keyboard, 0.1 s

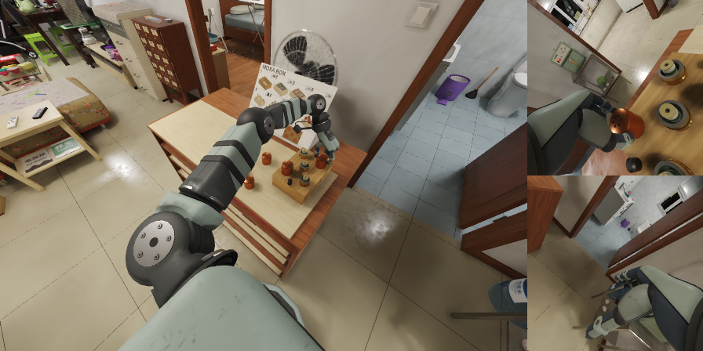R 535 329 -174, 1 100 0, 71 -1 70, 81, tips 13 -10 103, 18 89 104, 3 90 105, -11 90 102. L 229 497 471, 1 100 1, -67 0 74, 25, tips 13 -13 104, 12 -64 105, 5 -38 52, -8 -36 46. Base. Head 43 52. Camera 617, 0 79 62, 100 0 0

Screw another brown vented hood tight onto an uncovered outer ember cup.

L> z2 index 0 -1 0
